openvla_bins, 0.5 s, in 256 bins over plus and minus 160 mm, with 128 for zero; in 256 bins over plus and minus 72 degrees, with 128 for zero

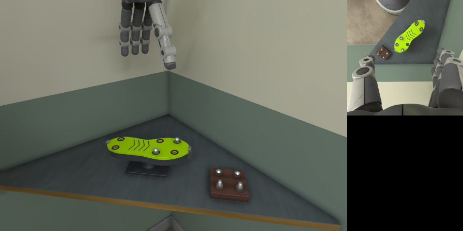R -58 -154 506, 1 89 47, -54 -39 75, 152, tips 0 -92 176, 30 90 178, 0 90 178, -30 90 178. Base. Camera 461, -1 -88 -47

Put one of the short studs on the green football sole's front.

128 128 128 128 128 128 255 128 128 128 128 128 128 128 128 128 128 128 128 153 128 128
